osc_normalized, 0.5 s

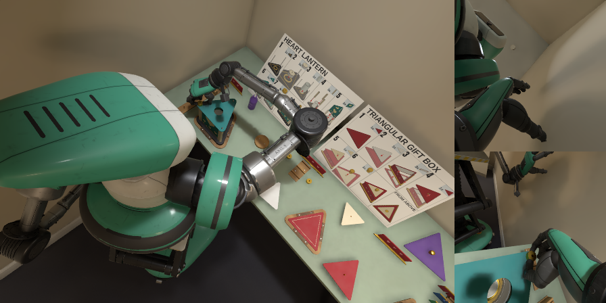R 426 -47 129, -1 -1 -100, -24 97 -1, 6, tips 16 31 106, 18 61 108, 7 44 66, -10 41 59, -21 40 54. L 223 305 240, 53 65 54, 3 62 -78, 96, tips 15 12 123, 21 -106 124, 4 -106 125, -13 -107 122, -28 -104 102. Base. Camera -99 -195 945, 40 0 -92, 22 -97 10

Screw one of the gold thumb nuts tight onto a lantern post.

[0.000, -0.003, -0.002, -0.008, -0.001, -0.292, 1.00, 0.004, 0.006, 0.000, 0.000, 0.000, 0.000, 0.000, 0.004, -0.019, -0.002, 0.007, -0.013, -0.004, 0.004, -0.013, 0.000, 0.000, 0.000, 0.000, 0.000, 0.000, -1.00, 0.000, 0.000, 0.000, 0.000, 0.000, 0.000, 0.000, 0.000, 0.000, 0.000, 0.000, 0.000, 0.000, 0.000, 0.000, 0.000, 0.000, 0.000]
